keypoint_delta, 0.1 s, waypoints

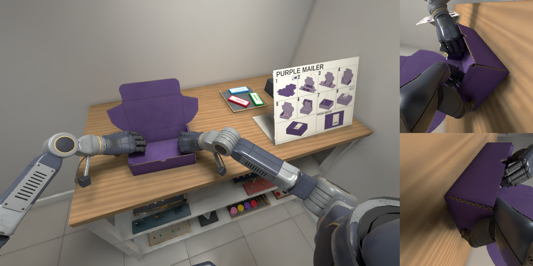R -39 548 473, -5 63 77, -98 12 -17, 5, tips 13 38 122, 21 58 125, 4 59 124, -12 57 121, -28 59 110. L -251 525 413, 2 84 54, -98 13 -18, 35, tips 16 -28 123, 21 -79 125, 4 -77 125, -12 -75 121, -27 -77 109. Base. Head -13 46. Camera 571, 0 72 69, 100 0 0

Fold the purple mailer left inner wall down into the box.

R501511501494497502504495503t504517493i499492497m500499499r500497499l500501500 L504508497491489511479496511t500497499i500503500m500502500r500502500l500502500 B500500501 E502500
